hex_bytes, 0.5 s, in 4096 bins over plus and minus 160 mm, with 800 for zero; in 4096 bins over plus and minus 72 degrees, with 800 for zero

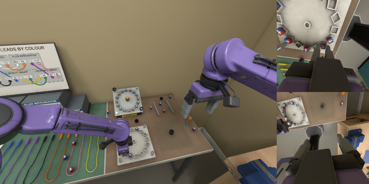R 222 311 275, 0 100 0, 98 0 20, 94. L -75 609 258, 0 100 0, 20 0 -98, 21. Base. Camera 652, 0 62 79, 100 0 0

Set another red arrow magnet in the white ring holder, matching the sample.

800800800800800800000352750788807804721AC1800800800
